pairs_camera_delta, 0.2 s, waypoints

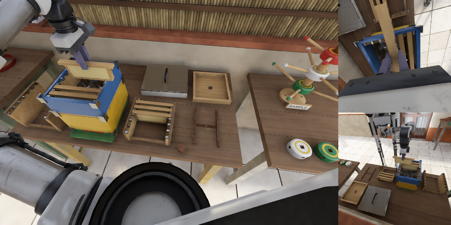R -297 -174 537, 0 58 81, -13 81 -58, 19. Base. Head -15 55. Camera 710, 0 -58 -81

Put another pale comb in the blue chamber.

position x=-50 y=-9 z=+9 rotation rx=+0.1 ry=-0.3 rz=+0.2 grip=-19 | base forward=+0 left=+0 turn_left=+0.0
